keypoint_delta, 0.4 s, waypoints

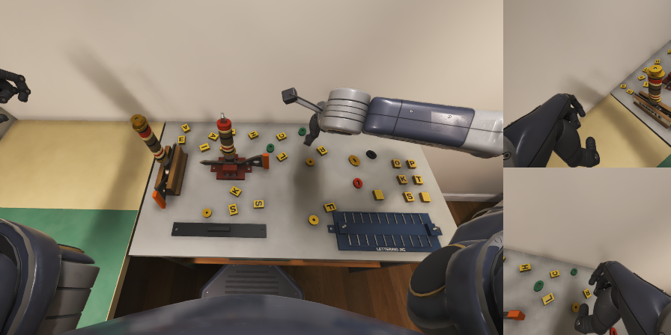R 165 474 385, -13 99 5, 40 0 92, 23, tips 17 20 106, 16 73 108, 6 43 74, -10 40 65, -22 39 59. L -492 334 327, 9 100 -1, -19 0 -98, 26, tips 16 -19 107, 16 -75 108, 6 -44 74, -10 -40 66, -21 -39 59. Base. Head 1 60. Camera 1412, 0 87 50, 100 0 0

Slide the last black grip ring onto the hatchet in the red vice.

R640552513491500511512500509t500500500i500500500m500500500r500500501l501500501 L500500500501500505499500496t500500501i500500500m500500500r500500500l500500500 B500500500
